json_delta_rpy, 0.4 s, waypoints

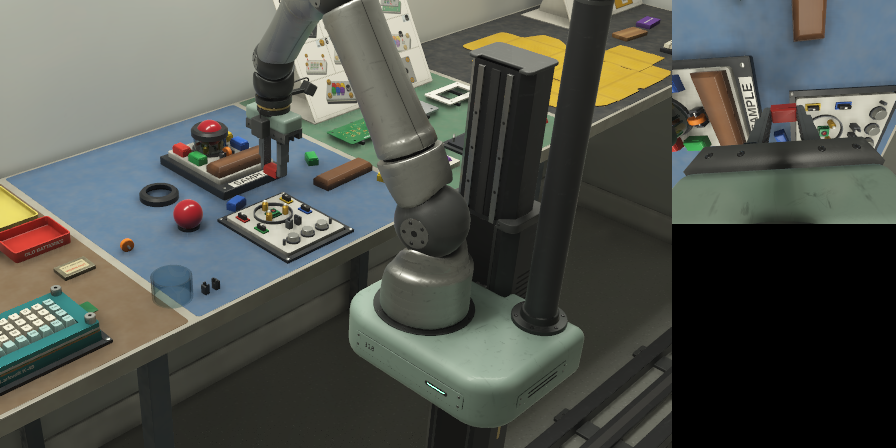R -47 -470 64, 0 0 -100, -3 100 0, 35. Base. Camera 1028 763 883, -62 -61 -50, -71 70 3

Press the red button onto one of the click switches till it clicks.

{"arm": {"position": {"x": 90.1, "y": 37.3, "z": -1.1}, "rotation": {"roll": 0.1, "pitch": -0.2, "yaw": -0.8}, "grip": 0.00}, "base": {"forward": -0.2, "left": 0.0, "turn_left": 0.0}}
